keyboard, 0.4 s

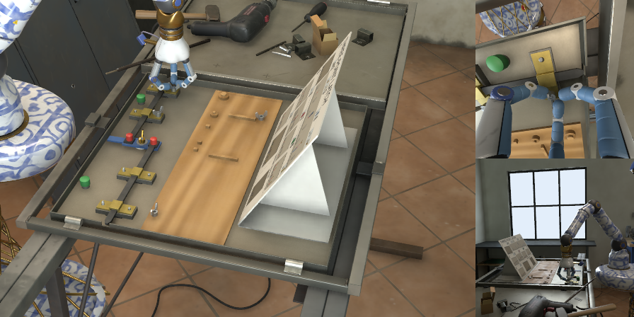R -153 1100 1747, 0 100 0, 84 0 54, 15, tips 0 -19 133, 13 8 132, -7 10 130. Base. Camera 2024, 1 61 80, 100 -1 0

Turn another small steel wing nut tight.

> d1 s1 e4 x1
